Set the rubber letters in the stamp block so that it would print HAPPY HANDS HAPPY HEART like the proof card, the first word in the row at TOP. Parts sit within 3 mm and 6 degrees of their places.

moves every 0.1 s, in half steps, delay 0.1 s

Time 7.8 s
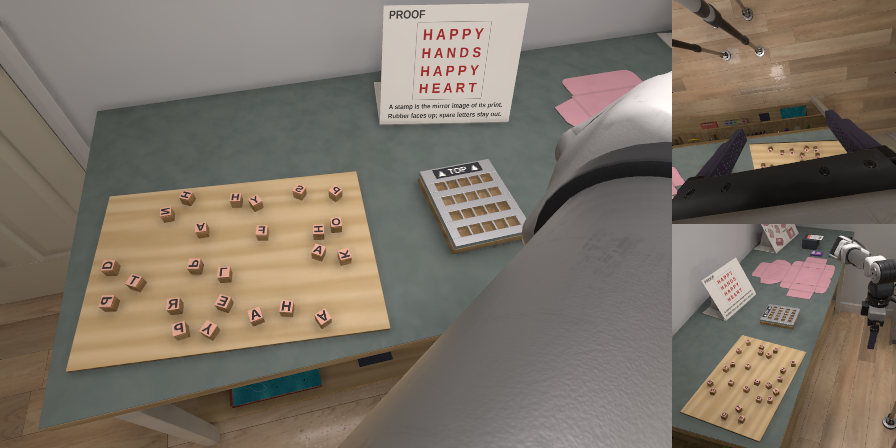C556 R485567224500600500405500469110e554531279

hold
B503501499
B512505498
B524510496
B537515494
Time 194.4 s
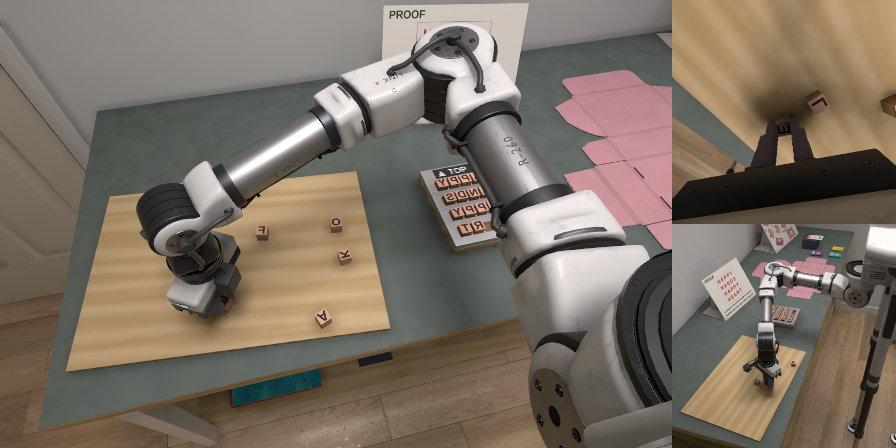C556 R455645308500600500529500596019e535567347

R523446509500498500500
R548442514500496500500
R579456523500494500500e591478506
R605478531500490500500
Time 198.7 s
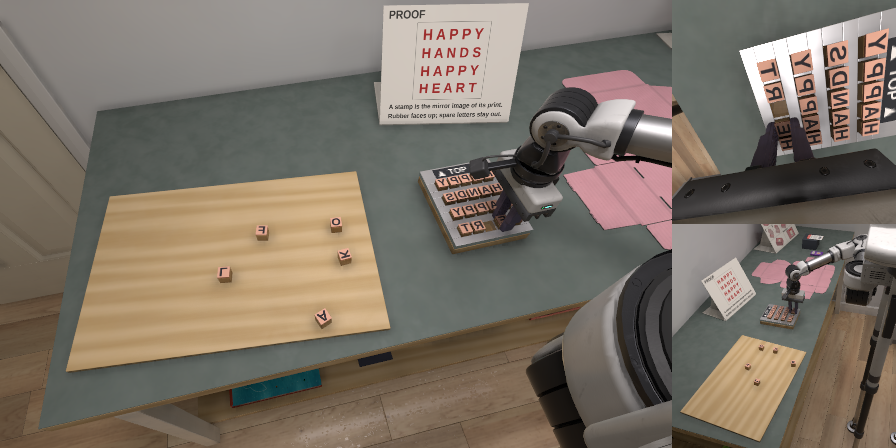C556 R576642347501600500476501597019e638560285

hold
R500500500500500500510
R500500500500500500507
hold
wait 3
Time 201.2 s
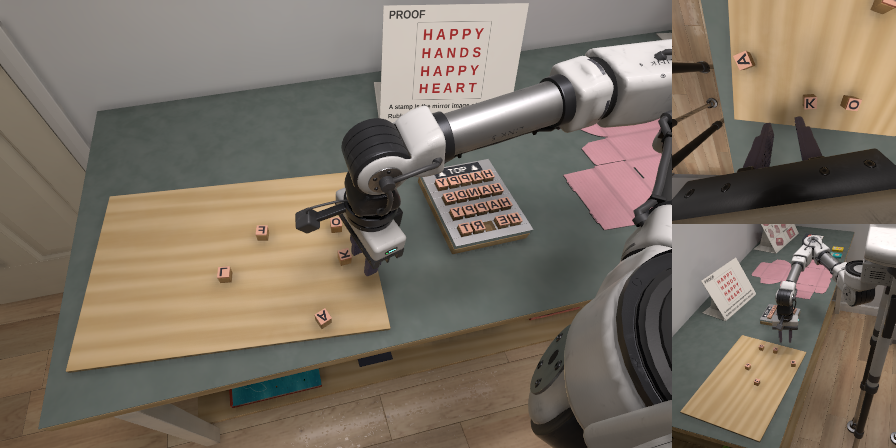C556 R509633319500600500452500588031e597558335

R443518427499488502500
R460524445499490502500
R480524467
R492516486
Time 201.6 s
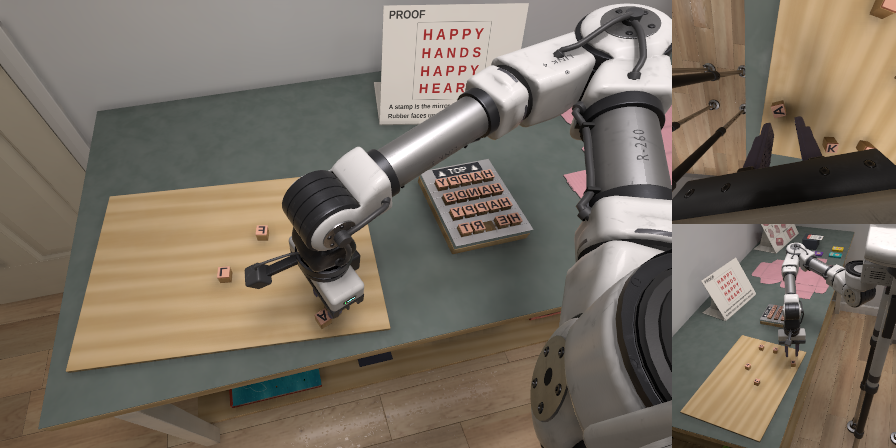C556 R496637304500600500445500583031e576561345

R499508497
hold
hold
hold
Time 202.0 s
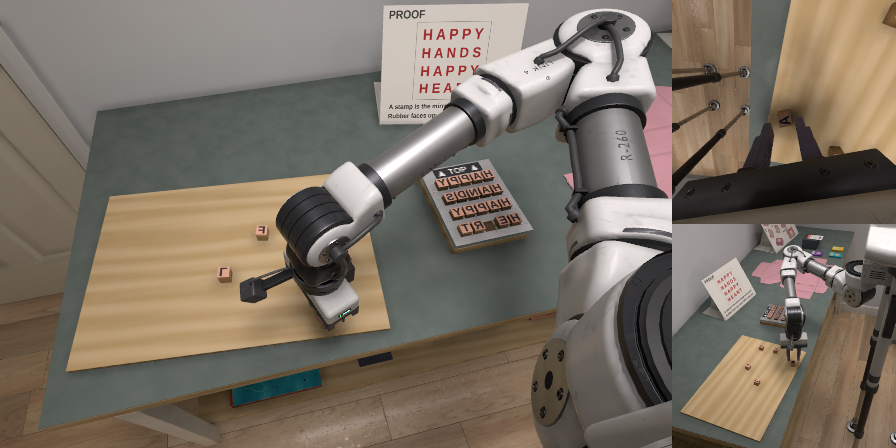C556 R495639302500600500444500583031e573562345

hold
R501508503
R501516503
R499522502
R500522500
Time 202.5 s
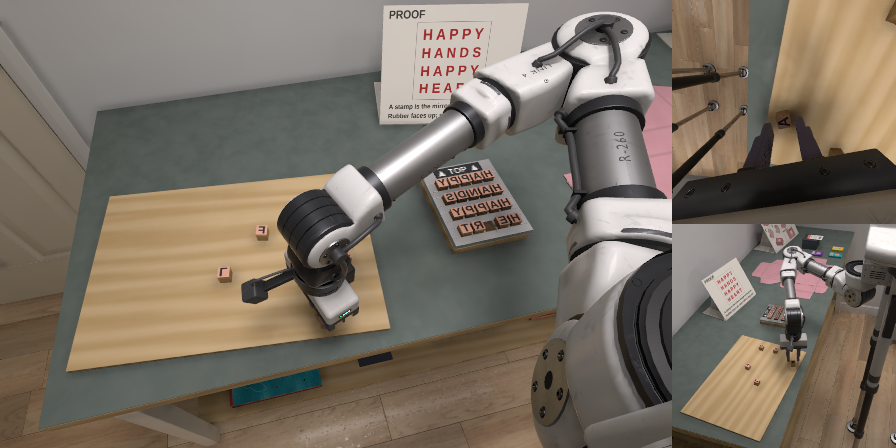C556 R495641302500600500444500583031e573563345

R500518500
R500514500
R499508502
R500504500
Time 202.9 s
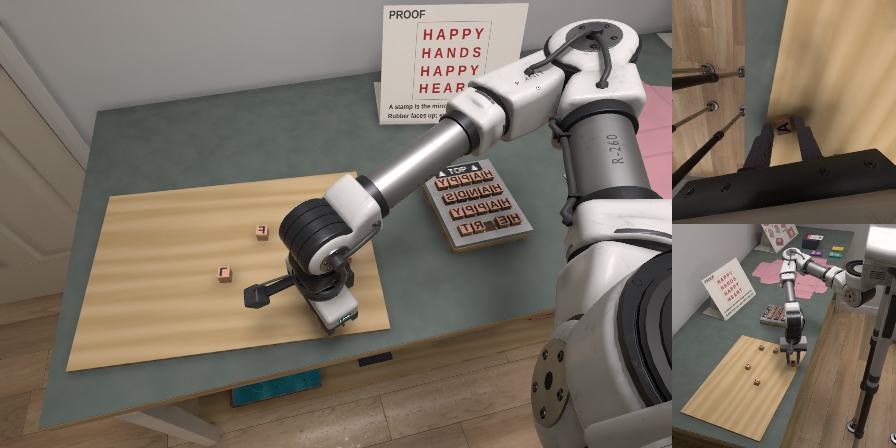C556 R495645303500600500444500583031e573565346

R500502500
hold
hold
R500500500500500500469
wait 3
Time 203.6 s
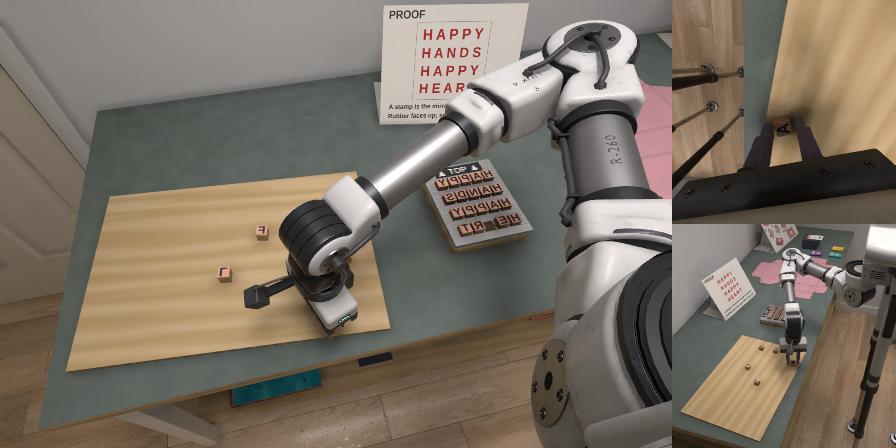C556 R495645303500600500444500583031e573566346

hold
hold
hold
hold
R500484500e507500500
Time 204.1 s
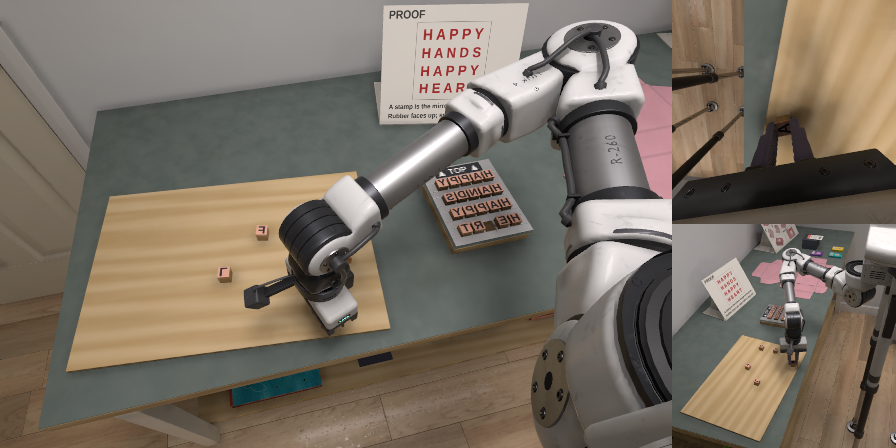C556 R495645303500600500444500583019e573566346

R502464501
R508450514500508500500
R517446531500520500500
R532458549500544500500
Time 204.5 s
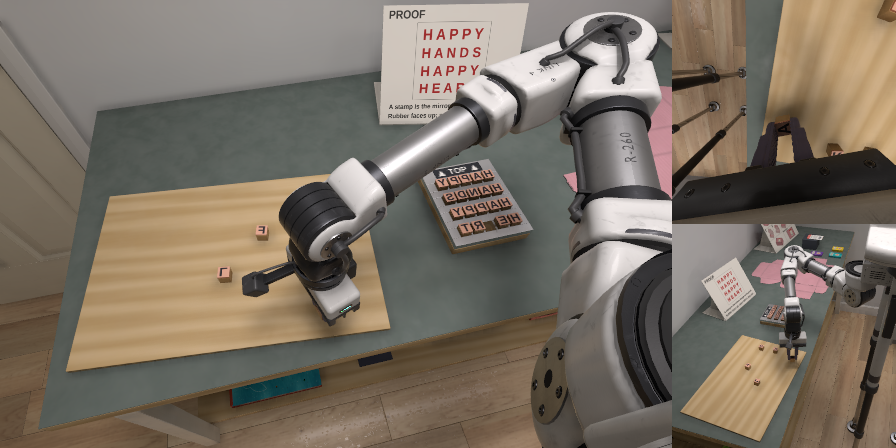C556 R496637304500600500447500585019e575563345

R541476561500570500500
R550490566498590499500
R555496564498600499500
R560498560501604498500
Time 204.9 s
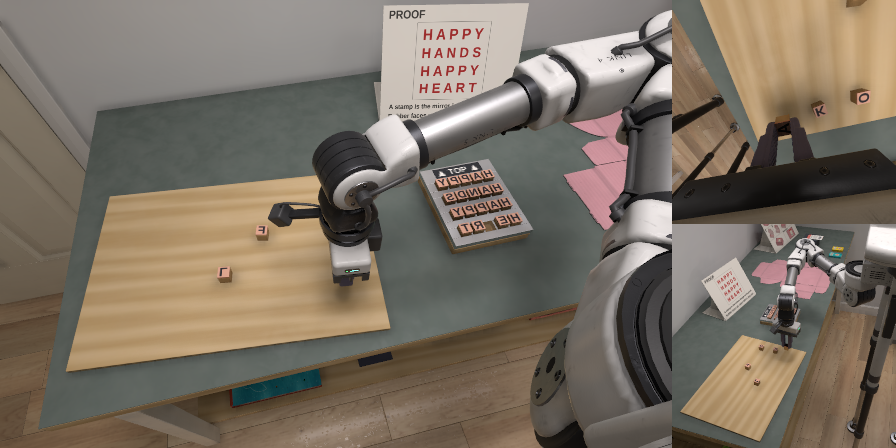C556 R505633317500600499497501600019e591559339

R563500555501604498500
R566500550501604498500e573500450
R568502546500604500500e569500445
R571500546500606500500e564494442
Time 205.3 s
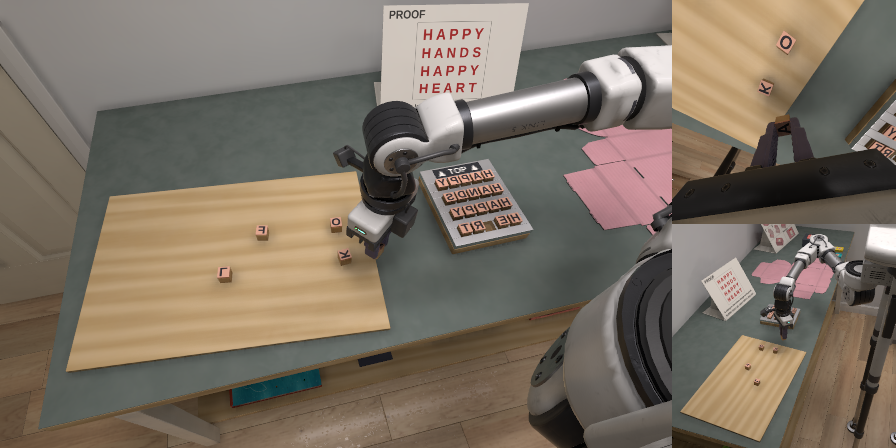C556 R519632328500600500567500574019e607558329

R573500542499606497500e558494444
R574500540499604497500
R574502536500604500500
R577500535500606500500
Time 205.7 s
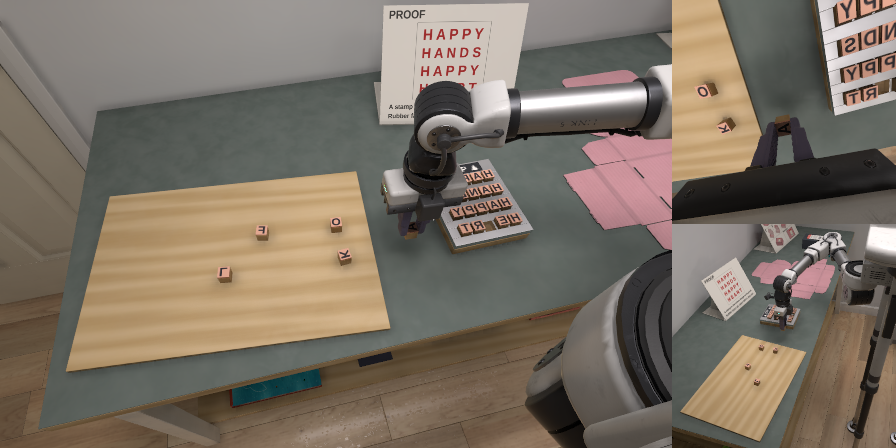C556 R534633337500600500600500508019e619557317

R579500532500606500500
R580500526499604497500
R580500521499604497500
R582502515498600499500
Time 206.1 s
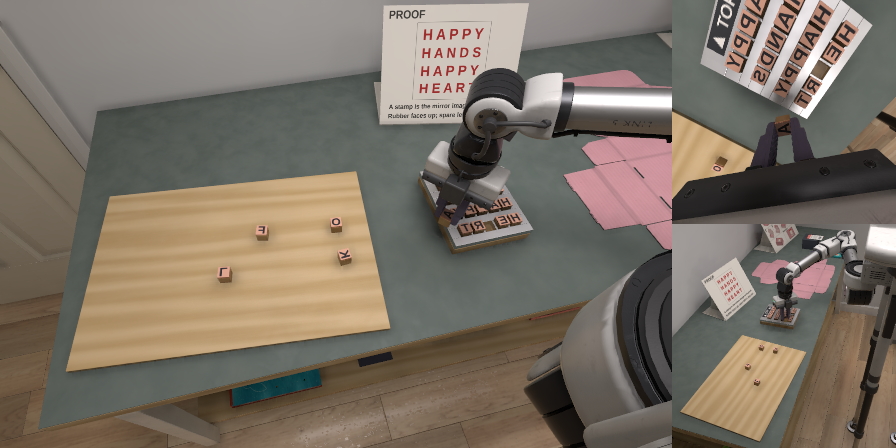C556 R550633343500600500577500437019e629555304

R582504510500592500500e531502435
R574508504500568500500
R560512500500544500500
R538512499501522498500
